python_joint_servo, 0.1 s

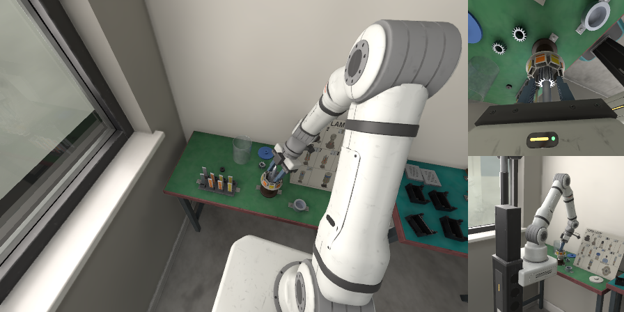R joints -11 32 123 29 40 36, 435 144 886, -24 27 -93, -77 -64 1, 43. Torso joints 524. Base. Camera -4 173 1547, 58 18 -80, 30 -95 0
arm.servo_j([-0.193, 0.555, 2.148, 0.508, 0.692, 0.630])
arm.gripper.move(0.043)
torso.move(0.524)
base.move(0.000, 0.000, 0.000)

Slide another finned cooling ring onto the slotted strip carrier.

arm.servo_j([-0.193, 0.459, 2.138, 0.454, 0.786, 0.703])
